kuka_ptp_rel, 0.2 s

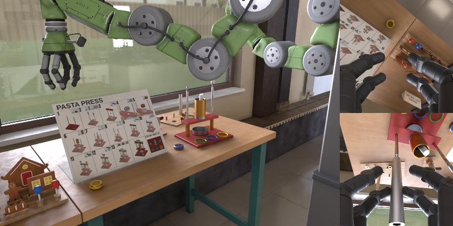R joints 7 1 80 48 131 141 20, 600 -237 350, 34 5 -94, -18 98 -1, 39, tips 18 -28 147, 18 27 147, -18 15 144, -18 -15 144. L joints 35 37 69 9 63 -152 -27, 529 513 370, 0 1 -100, -58 82 1, 34, tips 19 25 146, 18 -25 146, -18 -25 146, -18 25 147. Torso joints 818. Base. Camera -313 750 509, 76 -58 -28, -61 -79 -2

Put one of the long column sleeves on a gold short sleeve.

R: PTP_REL {A1 -0.07, A2 -0.93, A3 -1.84, A4 1.82, A5 1.29, A6 -1.83, A7 1.31}
R: GRIP(38.8)
L: GRIP(33.6)
